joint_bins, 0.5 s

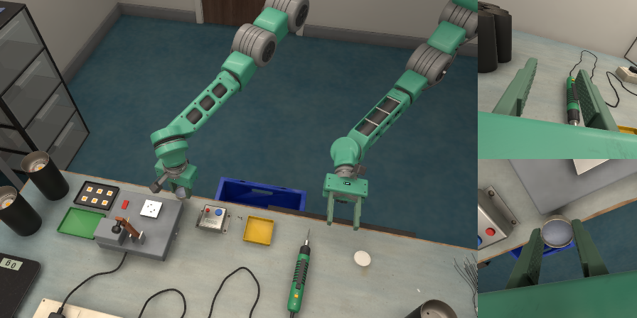R joints 24 20 46 18 149 101 -45, 538 -475 802, 0 0 -100, -18 -98 0, 40. L joints -34 -15 49 43 -98 -42 -56, 602 -10 910, 100 0 0, 0 -100 0, 55. Torso joints 322. Base. Camera 1080 -162 1751, -59 -14 -79, -22 97 -1

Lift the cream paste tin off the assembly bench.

103 87 181 154 101 183 169 76 128 128 128 128 128 128 128 136 128 128 128 128
